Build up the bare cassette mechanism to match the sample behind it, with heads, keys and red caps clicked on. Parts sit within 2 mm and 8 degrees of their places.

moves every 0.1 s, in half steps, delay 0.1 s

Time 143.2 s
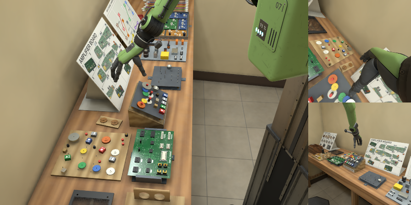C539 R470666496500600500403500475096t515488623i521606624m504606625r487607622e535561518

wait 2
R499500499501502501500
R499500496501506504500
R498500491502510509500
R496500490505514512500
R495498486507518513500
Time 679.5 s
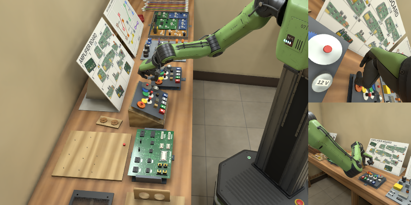C539 R488703542512597523412500548008t517531606i518564608m506544574r490540566e565670560

R499480498500506500500
R499458494500510500500
R495434485500506500500
R493424472500496500500
R487420457500482500500
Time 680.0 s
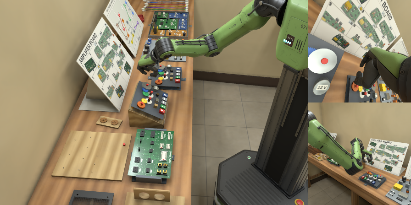C539 R488694540513597522414500552008t517531606i518564608m506544574r490540566e561669558

R484428445500470500500
R481440440500464500500
R482452437500462500500
R481462436500462500500
R479468432500462500500
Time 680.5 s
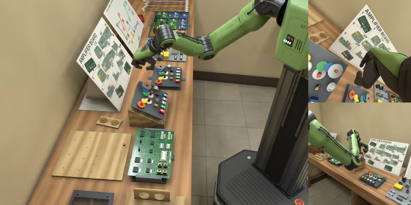C539 R482677524506597525403500523008t517531606i518564608m506544574r490540566e553668547

R478474430500462500500
R479480428500462500500
R477486422500462500500
R475490419500462500500
R475496414500462500500
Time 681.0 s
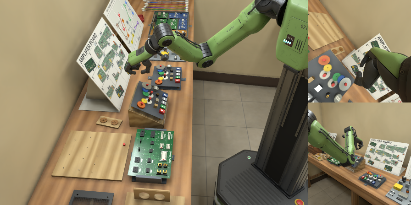C539 R476672505497597526401500489008t517531606i518564608m506544574r490540566e549668532

R475502410500462500500
R473510406500462500500
R471518403498462501500
R472528400498464501500
R472538400498468501500
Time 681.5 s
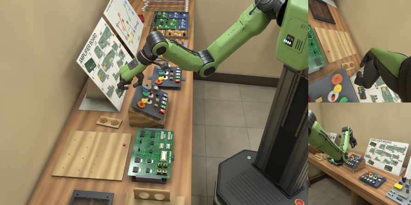C539 R469675481489597524410500457008t517531606i518564608m506544574r490540566e548667514

R473552406498470501500
R474562412498474501500
R477574422498478501500
R481584431498480501500
R487594446500484500500
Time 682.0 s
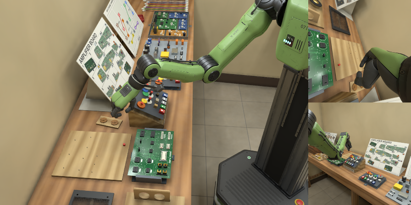C539 R462690461485597521421500439008t517531606i518564608m506544574r490540566e548665502

R489594461498490501500
R493586477498494501500
R497574486
R499556494500498500500
R501538497
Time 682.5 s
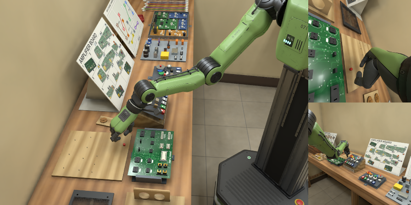C539 R460712454483597519426500433008t517531606i518564608m506544574r490540566e549663497

R500518500
R500508500
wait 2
R500498500
hold
R503500496500498500500
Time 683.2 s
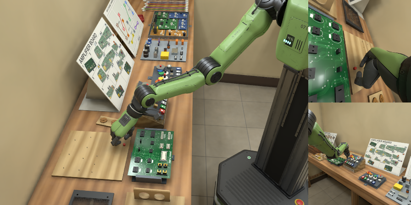C539 R460714453483597519426500433008t517531606i518564608m506544574r490540566e549663497

R507500487500496500500
R510500484
R506498490500498500500
hold
hold
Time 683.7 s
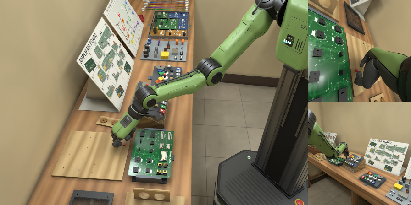C539 R461714451483597519427500431008t517531606i518564608m506544574r490540566e549664496

hold
R501508497
R500516496500498500500
R500516496
R501514497
R499510498
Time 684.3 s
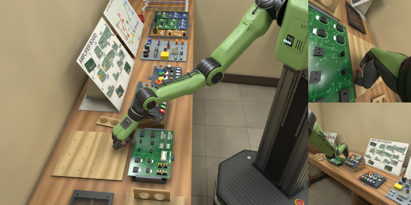C539 R461717451483597519428500431008t517531606i518564608m506544574r490540566e549663495

R500506500
hold
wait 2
Rt500505500i500495500
hold
Ri501495500
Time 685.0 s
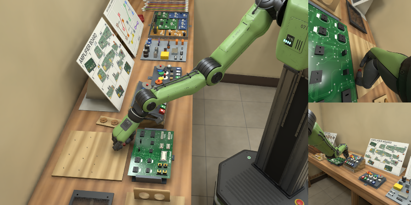C539 R461718451482597519428500431005t517533606i518562608m506544574r490540566e549663495

Ri501495500
Ri501495500
Rt500501500i500495500
Rt500499499i500499499
Rt500502498i500498498m500500498r500500497
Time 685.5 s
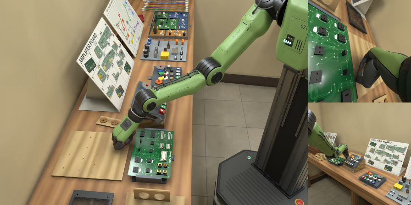C539 R461718451482597519428500431000t517535606i519556609m506544574r490540566e549663495

R500502500t501502498m500500497
Rm500500497r500500497
Rt500502500m500500497r500500497
Rm500500497
Rr500501498
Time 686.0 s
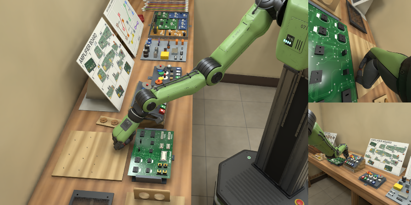C539 R461718451482597519428500431000t518535606i519556607m506544570r490540562e549663495

R500498500
R500496500
R500492500
R500486500
R501474502
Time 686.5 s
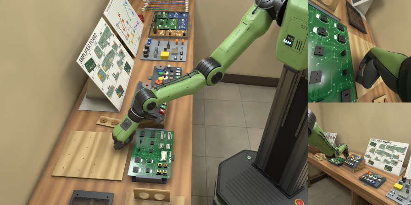C539 R461717450482597519428500431000t517535606i519556608m506544568r490541561e549663495

R501462502
R501446506500502500500
R504428513500504500500
R506414526500508500500
R509408540500510500500
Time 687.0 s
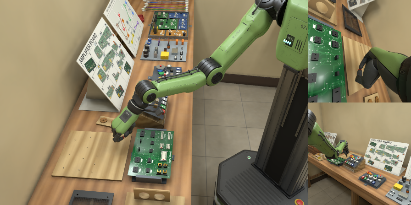C539 R462706452482597519427500432000t517536606i519556608m506544568r490541561e550664496

R513412556500516500500
R514420569500520500500i500497499
R518432580502524499500m500500499r500500499
R521444590502526499500t501503499i501496499m500500498r500501499
R522454597502530499500t501504498i501496498m500500498r500501498
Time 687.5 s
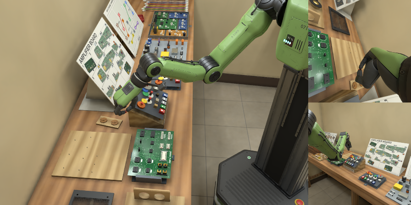C539 R465685467485597521418499443000t517535606i519556608m506544568r490541560e549667505

R522464603502534499500m500500498r500501498
R522474603499536498500t500504498m500501498
R522484601500538500500
R520492597502538499500
R520496593502538499500
